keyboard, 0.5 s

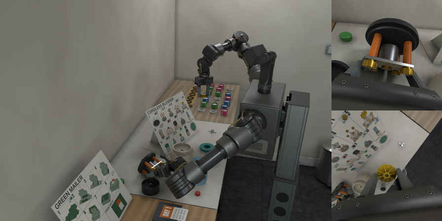R 238 769 1924, 0 100 0, 89 0 46, 53. L -62 1053 1504, -68 50 53, 61 -1 79, 97. Base. Camera 1092, 0 42 91, 100 0 0

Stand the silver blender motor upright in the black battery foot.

R> x5 L> r3 x23
